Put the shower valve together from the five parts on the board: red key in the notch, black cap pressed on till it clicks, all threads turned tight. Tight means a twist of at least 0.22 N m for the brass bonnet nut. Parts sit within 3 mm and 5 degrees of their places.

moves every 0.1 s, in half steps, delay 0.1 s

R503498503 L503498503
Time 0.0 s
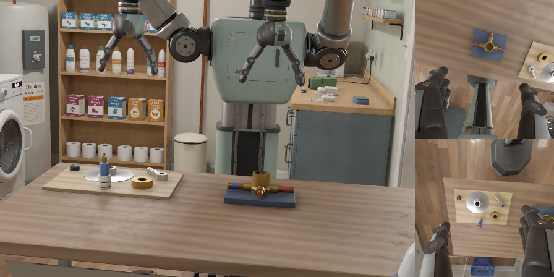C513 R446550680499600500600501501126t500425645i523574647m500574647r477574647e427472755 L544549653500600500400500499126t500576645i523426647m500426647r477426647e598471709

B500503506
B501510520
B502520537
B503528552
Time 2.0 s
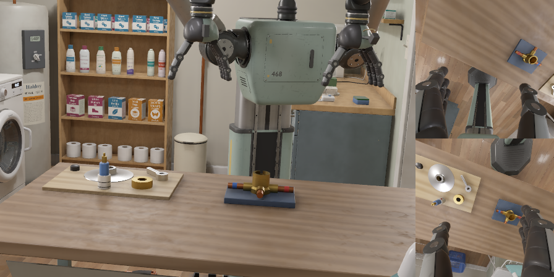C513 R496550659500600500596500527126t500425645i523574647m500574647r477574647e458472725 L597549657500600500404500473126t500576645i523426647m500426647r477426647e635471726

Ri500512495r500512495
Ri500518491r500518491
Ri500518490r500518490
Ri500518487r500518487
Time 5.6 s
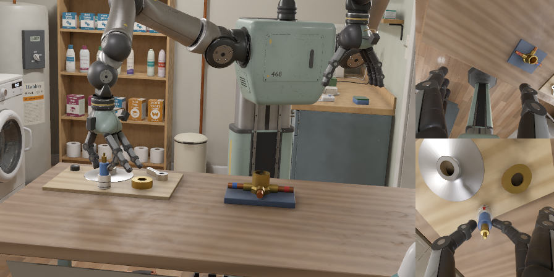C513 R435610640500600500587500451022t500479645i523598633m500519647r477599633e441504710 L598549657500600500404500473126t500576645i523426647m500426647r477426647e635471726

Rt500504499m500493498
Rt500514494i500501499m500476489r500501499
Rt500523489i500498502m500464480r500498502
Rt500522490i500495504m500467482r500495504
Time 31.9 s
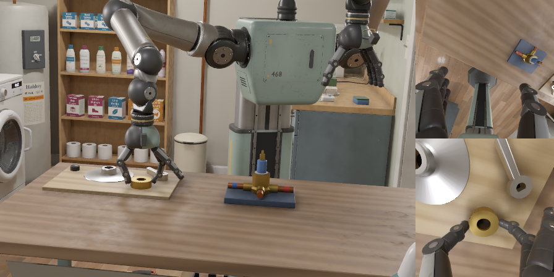C513 R460621647500600500599500517056t500462644i523601630m500535646r477602630e436515710 L598549657500600500404500473126t500576645i523426647m500426647r477426647e635471726

Rt500521496i500496504m500469491r500495504
R501496503t500531491i500494505m500455481r500494505
Rt500532489i500494505m500455479r500494505
Rt500533488i500494505m500454478r500494505
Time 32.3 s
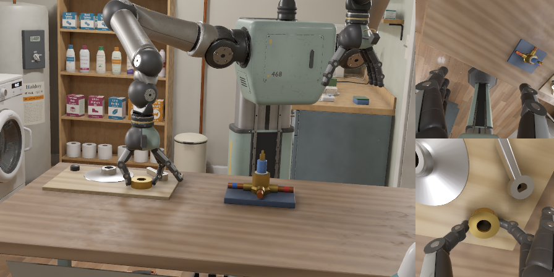C513 R460621647500600500599500517048t500465645i523597634m500531646r477597634e436515710 L598549657500600500404500473126t500576645i523426647m500426647r477426647e635471726

Ri500494505m500455479r500494505
Rt500531490i500493505m500456480r500493505
R503494503500498500500r500494504
R506480502500490500500
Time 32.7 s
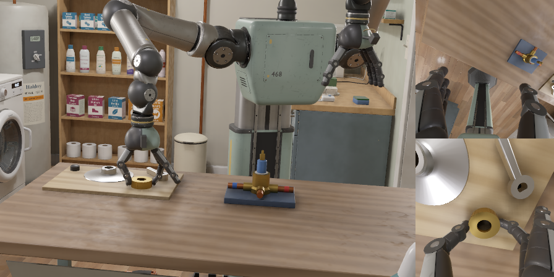C513 R460621647500600500599500517048t500465644i523591639m500531646r477591639e436515710 L598549657500600500404500473126t500576645i523426647m500426647r477426647e635471726

R512464503500478500500t500530490i500497502m500457481r500496502
R528458500500458500500i500496502r500496502
R546462499500440500500
R555464498500430500500r500496502
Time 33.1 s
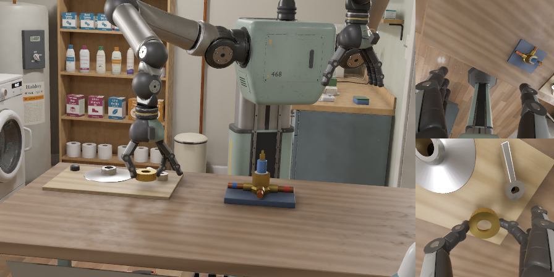C513 R466614646500600500589500546048t500465644i523585642m500531646r477585642e439509709 L597549657500600500404500473126t500576645i523426647m500426647r477426647e635471726

R557468497500428500500i500496502r500496502
R558470495498428499500
R559472498498428499500i500496502r500496502
R557470497500428500500
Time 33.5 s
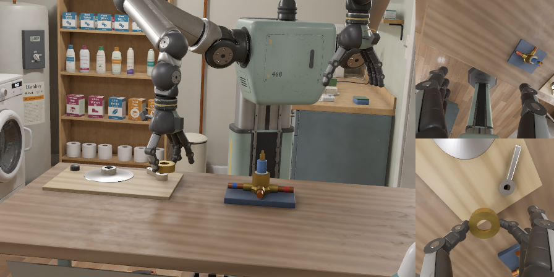C513 R476608645500600500558500582048t500465644i523582643m500531646r477581644e445502706 L598549657500600500404500473126t500576645i523426647m500426647r477426647e635471726

R557470497500428500500
R558470495500430500500i500497501r500498501
R559472498500430500500
R560470496498428499500
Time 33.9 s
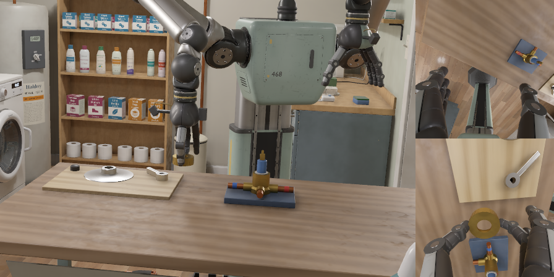C513 R491602644500600500501500600048t500465644i523579645m500531646r477579645e456492700 L598549657500600500404500473126t500576645i523426647m500426647r477426647e635471726

R558470495498428499500
R558470495500430500500e533484481
R557472497500428500500e526498478
R557472497501428498500e522502479
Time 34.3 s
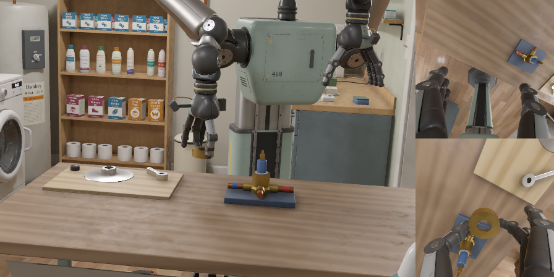C513 R503596642500600500449500586048t500465644i523578645m500531646r477578645e463488697 L598549657500600500404500473126t500576645i523426647m500426647r477426647e635471726

R559472498501428498500e522504477
R560470496500428500500e521510474
R558470495500428500500e526510474
R558470495500428500500e528506474
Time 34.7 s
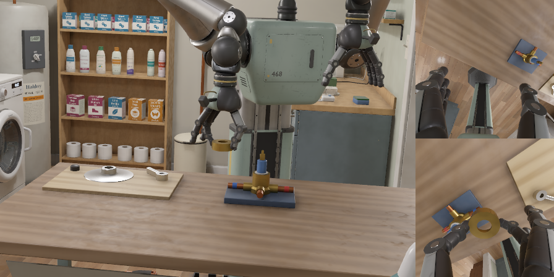C513 R516591641500600500411500546048t500465644i523578645m500531646r477578645e468489692 L598549657500600500404500473126t500576645i523426647m500426647r477426647e635471726

R559472498498430499500e532504474
R559472498498428499500e536500476
R560470496500428500500e544492481
R560472496500428500500e545494479
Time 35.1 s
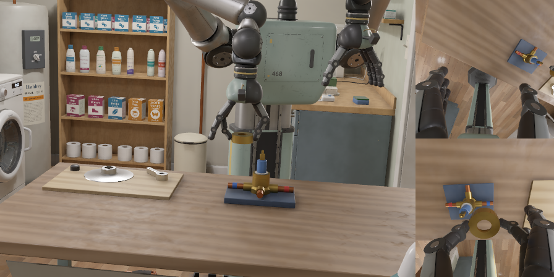C513 R528585639500600500400500494048t500465644i523578645m500531646r477578645e475488688 L597549657500600500404500473126t500576645i523426647m500426647r477426647e635471726

R557478497500428500500e546494482
R544502498500430500500e535508477
R532528500501430498500e524522473
R517548500501428498500e517524474
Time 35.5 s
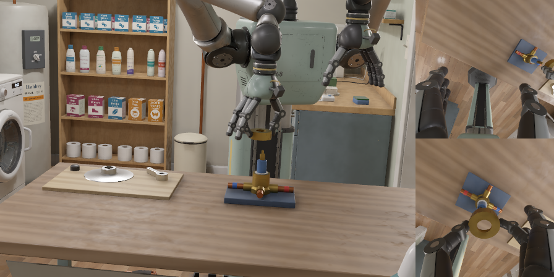C513 R538586638500600500417500444048t500465644i523578645m500531646r477578645e482489683 L598549657500600500404500473126t500576645i523426647m500426647r477426647e635471726

R504554500498432499500e512520481
R499546502498452499500
R500534504500470500500
R503516503500486500500
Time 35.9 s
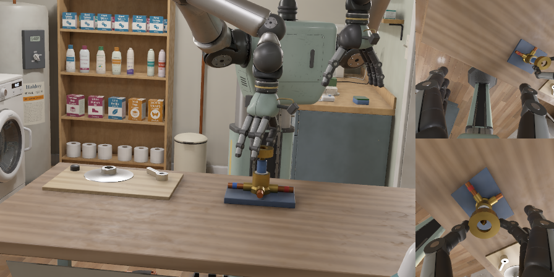C513 R539596638500600500444500417048t500465644i523578645m500531646r477578645e483493680 L597549657500600500404500473126t500576645i523426647m500426647r477426647e635471726

R503504503
hold
hold
hold
R500500504497500501500
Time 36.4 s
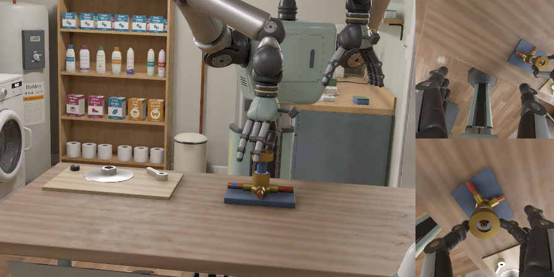C513 R539597638500600500446500416048t500465644i523578645m500531646r477578645e483493680 L598549657500600500404500473126t500576645i523426647m500426647r477426647e635471726

R500504504
R500508504497500501500
R501510503
R501508503
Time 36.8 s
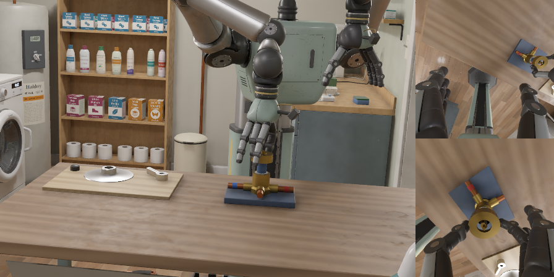C513 R539599638500600499446499416048t500465644i523578645m500531646r477578645e484494680 L598549657500600500404500473126t500576645i523426647m500426647r477426647e635471726

R501508503
R502508505
R500508504
R501508503
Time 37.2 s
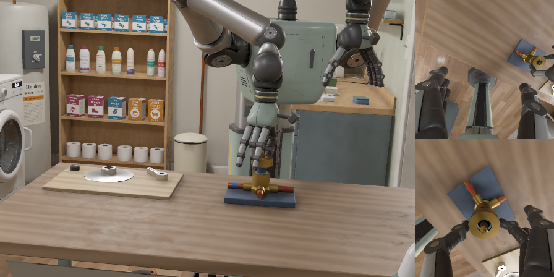C513 R539601639500600499446499416048t500465644i523578645m500531646r477578645e484494679 L598549657500600500404500473126t500576645i523426647m500426647r477426647e635471726

R501510503
R501510503
R501508503
R501508503
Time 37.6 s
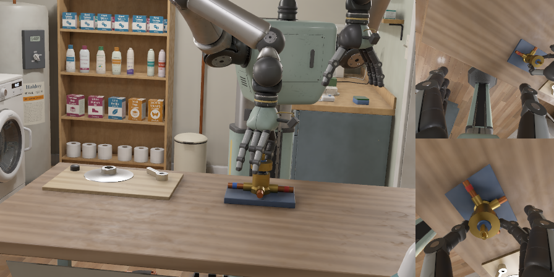C513 R539604638500600499446499416048t500465644i523578645m500531646r477578645e484496678 L598549657500600500404500473126t500576645i523426647m500426647r477426647e635471726

R501508503
R501508503
R501508503
R501508503
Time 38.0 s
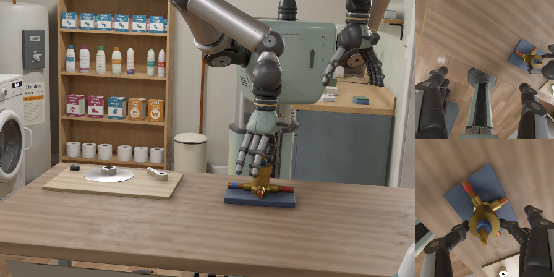C513 R539606638500600499446499416048t500465644i523578645m500531646r477578645e484496678 L598549657500600500404500473126t500576645i523426647m500426647r477426647e635471726

R501508503
R501512503
R501496503
hold
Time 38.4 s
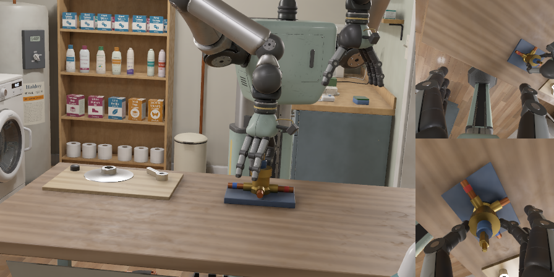C513 R539608639500600499446499416048t500466644i523578645m500531646r477578645e485498677 L598549658500600500404500473126t500576645i523426647m500426647r477426647e635471726

hold
hold
hold
hold
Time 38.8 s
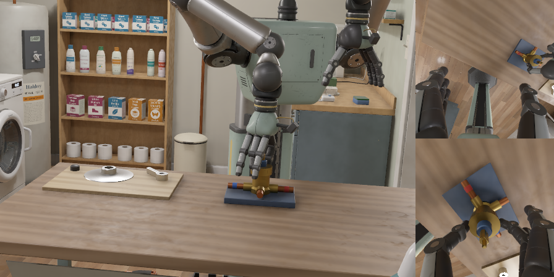C513 R539607639500600499446499416048t500466644i523578645m500531646r477578645e485497677 L598549657500600500404500473126t500576645i523426647m500426647r477426647e635471726

R501498503
R501502503
R501504503
R501504503
R501504503
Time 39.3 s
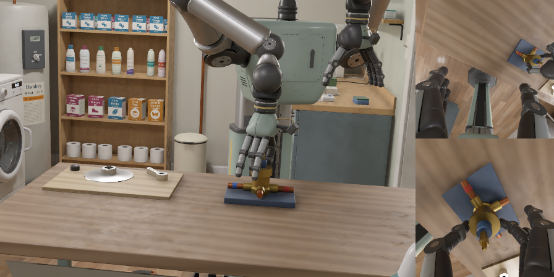C513 R539608639500600499446499416048t500466644i523578645m500531646r477578645e485497677 L598549657500600500404500473126t500576645i523426647m500426647r477426647e635471726

R501504503
R500504500
R500504500
hold
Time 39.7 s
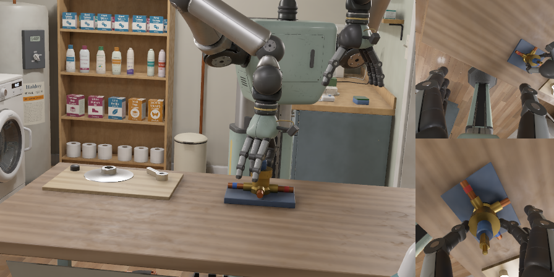C513 R539609639500600499446499416048t500466644i523578645m500531646r477578645e485498677 L598549658500600500404500473126t500576645i523426647m500426647r477426647e635471726

R500504500
hold
R499502502
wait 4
R499504502
hold
R501502503
R501500503
R502500501
R502498501
